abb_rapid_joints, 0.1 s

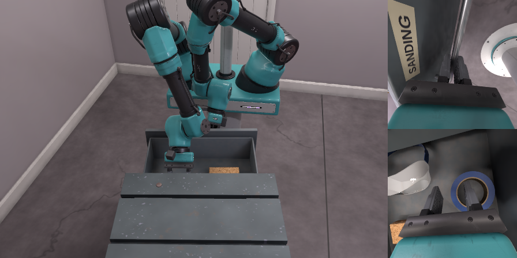R joints -14 54 119 35 -38 144, 599 -104 76, 68 6 -73, 10 -100 1, 46. L joints -48 63 143 39 -47 105, 333 -29 57, 48 -16 -86, -88 -11 -46, 12. Camera 1409 96 992, -76 -13 -63, -15 99 -3
T_ROB_R: MoveAbsJ [-14.3,53.8,118.7,34.8,-38.4,144.4], vmax, fine, tool0;
T_ROB_R: g_MoveTo 46.2;
T_ROB_L: MoveAbsJ [-47.9,63.3,142.5,38.6,-46.6,104.9], vmax, fine, tool0;
T_ROB_L: g_MoveTo 11.9;

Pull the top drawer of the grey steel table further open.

T_ROB_R: MoveAbsJ [-14.0,54.8,118.3,33.9,-39.0,145.1], vmax, fine, tool0;
T_ROB_L: MoveAbsJ [-48.1,63.4,142.3,39.5,-46.2,104.1], vmax, fine, tool0;
T_ROB_L: g_MoveTo 0.1;
